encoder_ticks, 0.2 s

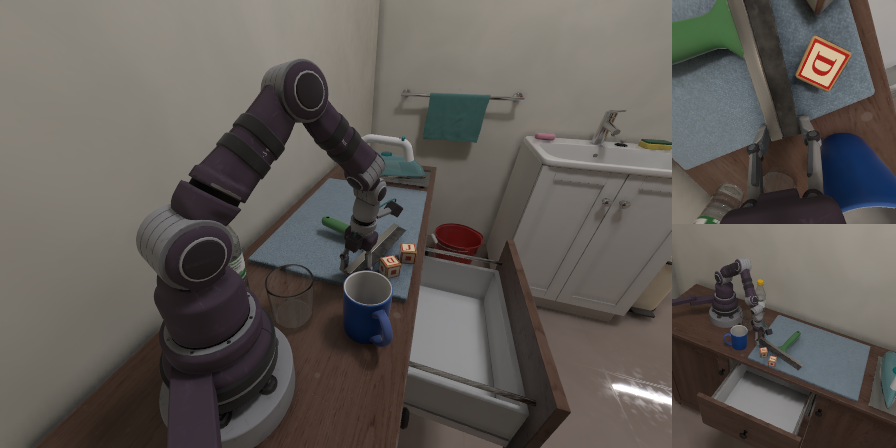R joints -24 44 -12 103 -20 31 -5, 252 108 44, -2 14 -99, 51 -85 -13, 37. Camera 38 -259 410, 36 77 -52, 91 -42 0
1776,2545,1907,3224,1822,2402,1986,37

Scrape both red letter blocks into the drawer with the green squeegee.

1802,2555,1900,3204,1806,2419,1970,0
